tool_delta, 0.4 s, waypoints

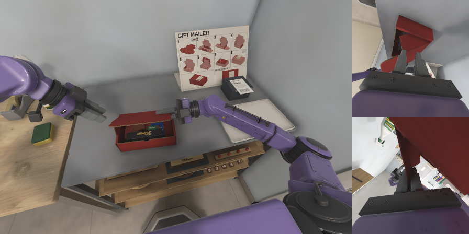R -65 427 356, -99 9 -14, 16 78 -60, 10. L -255 365 304, 47 86 18, -34 -1 94, 24. Base. Head -12 51. Camera 549, 0 78 63, 100 0 0

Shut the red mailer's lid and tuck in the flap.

R500499499500500501496 L420469517505544515512 B500500500 E501500
